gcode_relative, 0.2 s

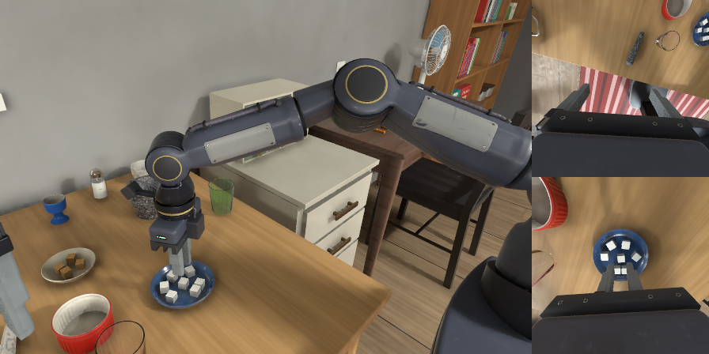R 620 51 68, 0 -1 -100, 36 -93 1, 21. L 461 399 320, 0 0 -100, 0 -100 0, 110. Base. Camera 232 383 529, 47 -74 -48, -83 -55 4

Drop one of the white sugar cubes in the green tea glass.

T1 G91 G1 X0.4 Y-0.4 Z-17.7
